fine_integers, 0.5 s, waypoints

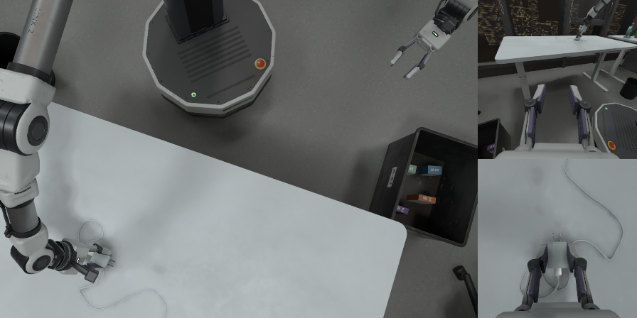R 630 -581 23, 32 27 -91, 63 -77 0, 33. L 520 366 77, 34 -92 -19, -94 -35 1, 42. Camera 663 -208 1108, -11 7 -99, 44 90 1
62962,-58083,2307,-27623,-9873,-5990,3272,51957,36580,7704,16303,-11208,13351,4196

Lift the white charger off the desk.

63024,-57958,2786,-27622,-9871,-5979,0,52381,35948,7695,16337,-11096,13233,2786
